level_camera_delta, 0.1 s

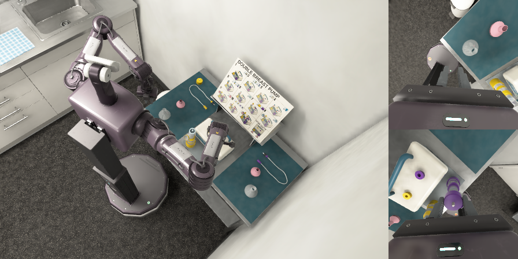R 196 1355 528, 0 100 0, -7 1 -100, 44. L -176 1356 843, 1 100 -2, 100 -1 -8, 22. Base. Camera 1553, 6 90 44, 100 -7 0

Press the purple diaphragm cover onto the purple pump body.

R498516499500500501490 L500500500 B500500500
